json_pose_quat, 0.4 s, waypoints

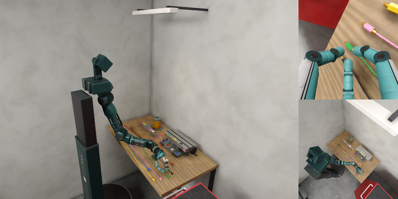R 280 -528 900, -10 -76 -64, 8 64 -77, 20, tips 0 -18 153, 16 9 153, -16 9 153. Base. Camera -559 -1319 1940, 59 71 -37, 77 -64 2
{"arm": {"position": [0.280, -0.528, 0.900], "rotation": [0.029, -0.058, -0.904, 0.422], "gripper": 0.020, "thumb": [0.000, -0.018, 0.153], "index": [0.016, 0.009, 0.153], "middle": [-0.016, 0.009, 0.153]}, "base": [0.000, 0.000, 0.000]}

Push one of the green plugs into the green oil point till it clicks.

{"arm": {"position": [0.278, -0.561, 0.876], "rotation": [0.023, -0.043, -0.905, 0.422]}}
